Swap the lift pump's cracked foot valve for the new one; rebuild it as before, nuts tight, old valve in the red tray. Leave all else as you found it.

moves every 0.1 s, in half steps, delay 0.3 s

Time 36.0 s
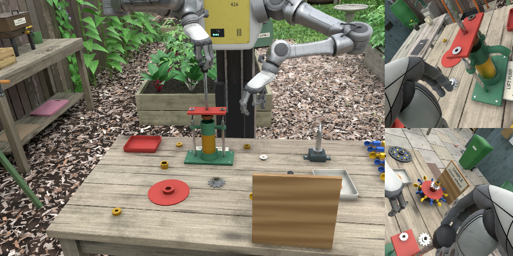C526 R504587555500600500542500409031t514525634i526573635m507572635r489546560e418534622 L550633555500600500582500557069t512492634i526407635m507407635r489457571e656581594

Rt504542482
Rt504542482
Rt504542482
Rt504542482
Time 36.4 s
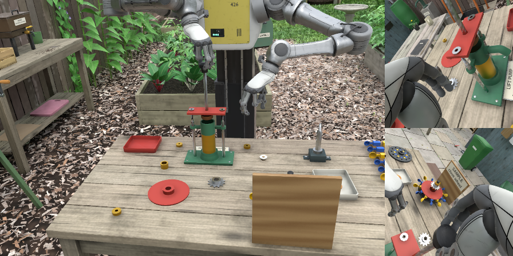C526 R504587555500600500542500409031t514525634i526573635m507572635r489546560e418534622 L550633555500600500582500557069t512492634i526407635m507407635r489457571e656581594

Rt504542482
Rt504542482
Rt504542482
Rt504542482
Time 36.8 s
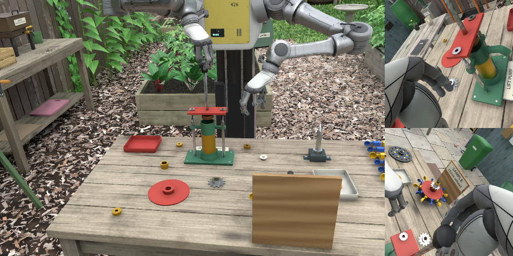C526 R504587555500600500542500409031t514525634i526573635m507572635r489546560e418534622 L550633555500600500582500557069t512492634i526407635m507407635r489457571e656581594

R500486504t504542482
R500472504t504542482
R497454503500502500500t504542482 L497490503
R493440503500508500500t504542482 L493476503
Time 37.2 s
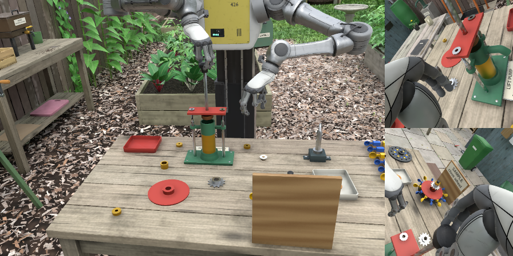C526 R504587555500600500542500409031t514525634i526573635m507572635r489546560e418534622 L550633555500600500582500557069t512492634i526407635m507407635r489457571e656581594

R479446498500512500500t504542482 L475470503
R456468491500516500500t504542482 L449476503
R433498482500520500500t504542482 L418486502
R412524476500522500500t504542482 L395494501
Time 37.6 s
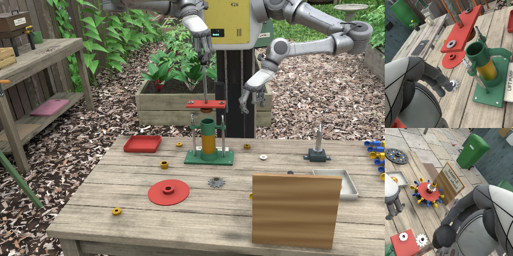C526 R504580555500600500540500408031t514525634i526573635m507572635r489546560e419530623 L549632554500600500582500557069t512492634i526407635m507407635r489457571e656580593

R403540474500520500500t504542482 L383498503
R403544474500520500500t504542482 L383498503
R405542475500520500500t504542482e470522527 L390508504
R409542478498520501500t504542482e477520521 L401526505
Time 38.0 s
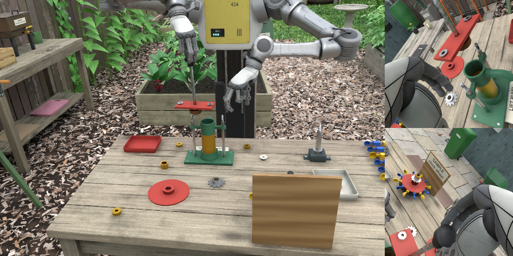C526 R492579551500600500527500404031t514525634i526573635m507572635r489546560e414530627 L535629555500600501582500557069t512492634i526407635m507407635r489457571e643584585

R410542477498520501500t504542482 L424548506
R410542475500520500500t504542482 L451568504
R409546473500522500500t504542482 L477570504498500501500t501497500i500504500m500503500e474540514
R413550473498522501500t504542482 L495552502t501495500i500505500m500505500e490528511
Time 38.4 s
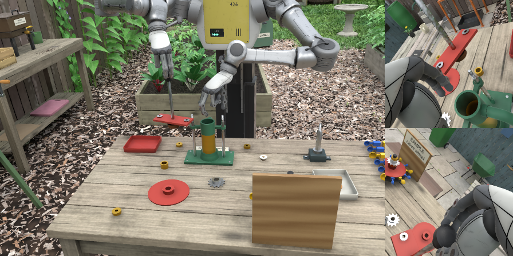C526 R469591545501600501512500401031t514525634i526573635m507572635r489546560e407535633 L509633555500600501582499557069t512492634i526407635m507407635r489457571e620591578

R422558478499522503500t504542482 L503532503i500505500m500505500e500516509
R434570481501522502500t504542482 Lt501496500i500505500m500505500
R452582487500522500500t504542482 Lt501496500i500505500m500505500
R473594493498522501500t504542482 Li500505500m500505500
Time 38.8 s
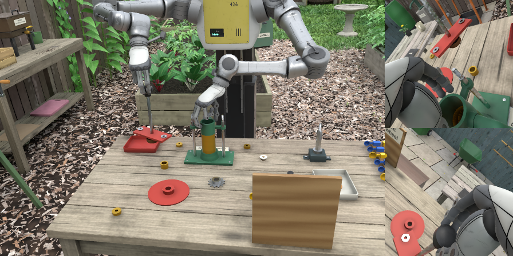C526 R449602539501600501496501400031t514525634i526573635m507572635r489546560e403541637 L504645555501600500582499557062t512488634i526411635m507410635r489457571e613598580

R488592497498520501500t504542482 L503498501t500501500i500505500m500505500
R500576500498516501500t504542482 Lt500499500i500501500m500501500
R503554503498510501500t504542482 Lt501481497i499507499m500507498r500500499
R506534504t504542482 Lt503463491i498514497m500514495r500500497
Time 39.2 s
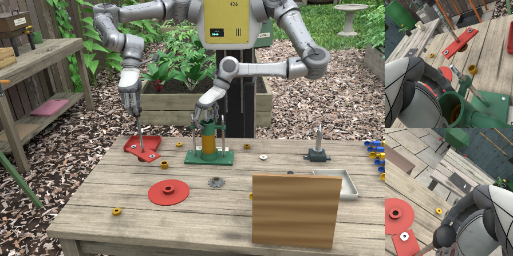C526 R440621536501600501480501402031t514525634i526573635m507572635r489546560e403549636 L504646555500600500582500557054t513486634i526416635m507416636r489457571e613599581

R506522504500502500500t501523494i498490497m499489496 Lt505454485i498521495m500521493
R503508503t500499500i500499500m500499500 Lt504456486i498522495r500500497
R503498503i500501500m501500500 L503492501t505455485i497525494m499523492r500500497
R502500504m500501500 L501484502t505455485r500500497
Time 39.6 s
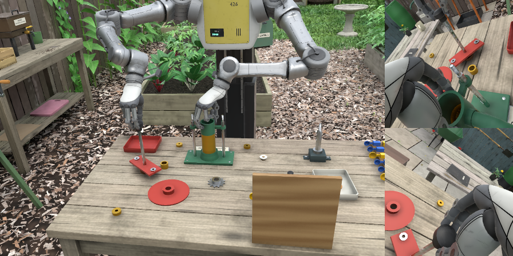C526 R439633536501600501474501403031t514526634i526573635m507572635r489546560e405556634 L504646555500600500582500557050t513484634i526417635m507417635r489457570e613599581

R503492503t500501500i500501500 L501470502t505455485r500499497
R502476505t500500499i500501500m500501500 L501456502t505454485m499523493r500499497
R508456514500498500500t499495500i500506500m500506500r500499502 L503442501t505454484i498524494r500499497
R517442527500494500500t499493500i499510500m500509500r500499506 L503432501t505454484m500522493r500499497
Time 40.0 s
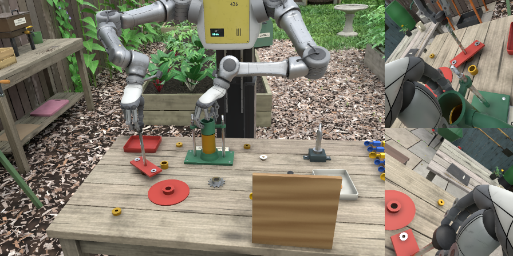C526 R440634536501600501474501403036t514523634i526575635m507574636r489546560e405556634 L504645555500600500582500557049t513483634i526418635m507417635r489457565e613599580

R530452548501490502500t499492500i499512500m500510500r500499506 L503434501t505454484
R545478570501486502500t499493500i499510500m500510500r500499506 L502446504t505454484r500499499
R552508586500482500500t499492500i500509500m500510500r500499505 L501466502t505454485r500498499
R556528593500480500500t499494500r500499504 L501484502t505454485r500499499
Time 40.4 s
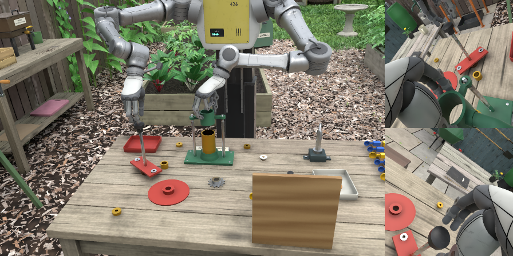C526 R442625539501600500477501403049t513517634i526584635m507582636r489545564e403552636 L504634555500600500582500557049t513483634i526418635m507418635r489455561e614594578

R557536593500480500500i500502500 Lt505454484
R556536589502480499500 Lt505454484
R546528573502484499500 Lt505454484
R533518553503488501500 Lt505454484
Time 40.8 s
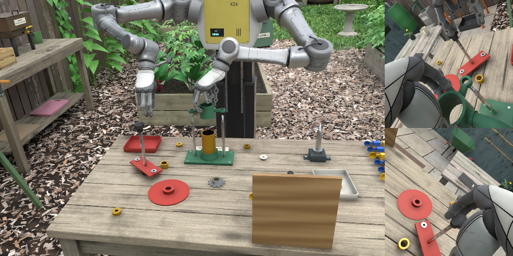C526 R452628556500600499489499401068t512509634i526594636m507593636r489544570e399550643 L504628555500600500582500557049t513483634i527418635m507418635r489453560e613590576

R520510530 Lt505454484
R509504516500498500500 Lt505454484
R504500505 Lt505454484
Rr500500501 Lt505454484
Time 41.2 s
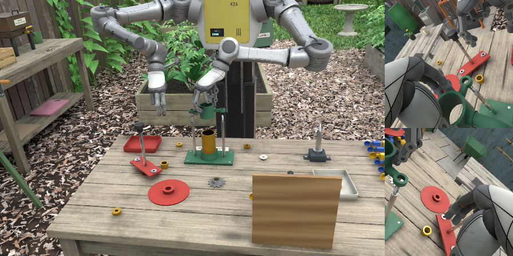C526 R460633569500600500499500400069t512508634i526594636m507593636r489544571e397553647 L504628555500600500582500557049t513483634i527418635m507418635r489453560e613590576

Lt505454484
Lt505454484
L503494503t505454484
R505498502 L505494502t505454484
Lt505454484
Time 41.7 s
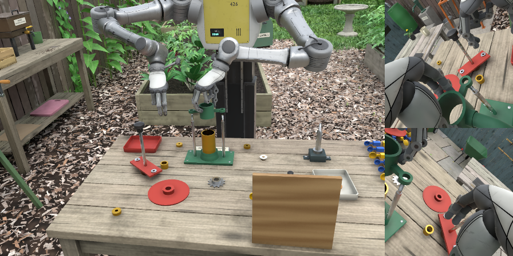C526 R461633570500600500500500400069t512508634i526594636m507593636r489544572e396553647 L504628555500600500582500557049t513483634i527418635m507418635r489453560e613590576

Lt505454484
Lt505454484
Lt505454484
R505496502 L503494503t505454484
R516498497 L503482503t505454484
R533500491 L506466504t505454484
R560502482 L519450503t505454484
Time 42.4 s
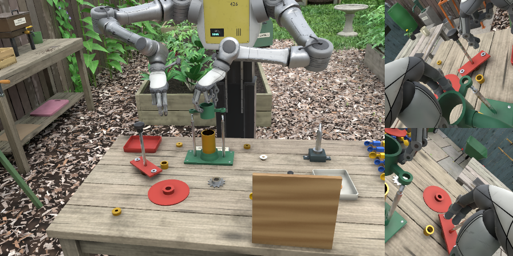C526 R461633570500600500500500400069t512508634i526594636m507593636r489544572e397553647 L505628555500600500582500557049t513483634i527418635m507418635r489453560e613590576

R581502476e547516430 L535444504t505454484
R601502470 L561464508503500501500t505454484
R610504468 L582492511t505454484e579484519
R610510468 L597520515504500500500t505454484
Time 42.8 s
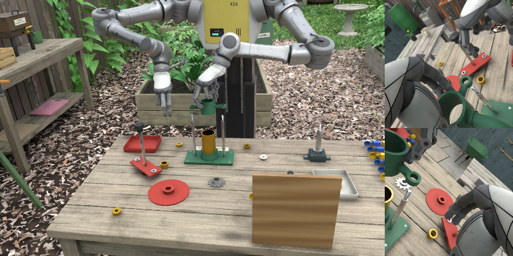C526 R468634568500600500500500400069t512508634i526594636m507593636r489544572e400555641 L506623555500600500582500557049t513483634i527418635m507418635r489453560e615587575

R607520469 L601532516504500500500t505454484
R591544474 L601540516504500500500t505454484
R572568479 L601542514t505454484
R541582488 L599542515504500500500t505454484
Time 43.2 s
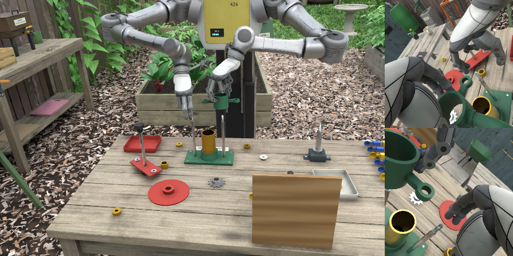C526 R489636561500600500500500400069t512508634i526594636m507593636r489544572e414560625 L521620557499600501582500558049t513483634i527418635m507418635r489453560e630584578

R516582497t500502500i500499500m500498500 L599542515t505454484
R501564502t501506500i500495500m500495500 L597542515504500500500t505454484
R497542503m500495500 L597544515t505454484
R497520503t501505500i500495500m500495500 L593550515504500500500t505454484
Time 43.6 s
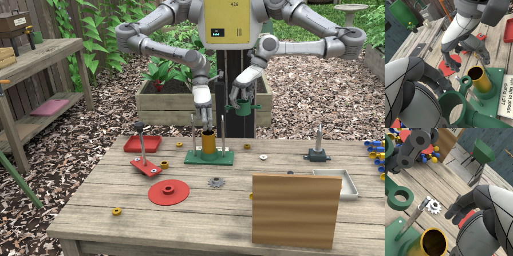C526 R505648555500600501500501400069t512508634i526594636m507593636r489544572e428570615 L542630559499600503582499558049t513483634i527418635m507418635r489453560e650584591

Rt501504500i500495500m500495500 L585560514t506454484
Rt501504500i500495500m500494500 L569576511t506454484
Rt501504501i500495500m500499500 L550590508502500499500t506454484e513522529
Rt500499500i500495500 L527600505t506454484e497542517
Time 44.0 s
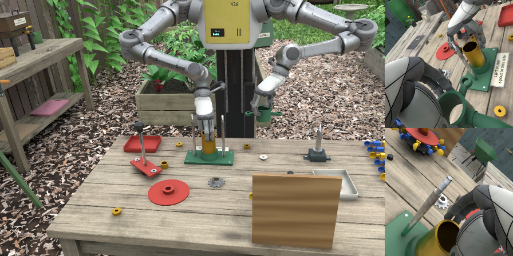C526 R505658555500600500500500400058t513514634i526589636m507588636r489544572e430577615 L563640562498600505582499557049t513483634i527418635m507418635r489453560e667580605

Ri500495500 L511600504t506454484
Rt501516498i499493499m499490498r500500498 L502586504t506454484
Rt503534492i498485497m499483495r500500497 L500568504t506454484
R498490505t505546485i498478494m499478492r500500497 L497546503t506454485
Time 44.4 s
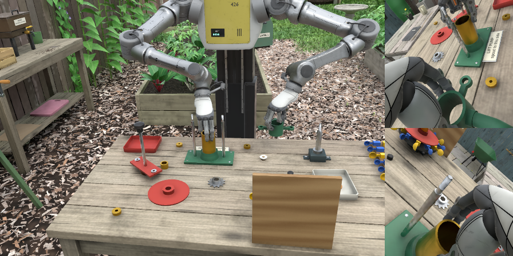C526 R505658555500600500500500400052t513517634i526584636m507586636r489544572e430577615 L574656563498600507582498557049t513483634i527418635m507418635r489453560e672584613

R500478504t504544485i498478494r500500497 L497532503t504464491i497518496m499517496
R499462503t505545484i497476493m500476492r500500497 L497516503t501487498i499506499m500506499
R499448503t504545484r500500497 Lt500501500i501500500m501500500
R499428503t504545484i497476494r500501497 Li500499500m500499500
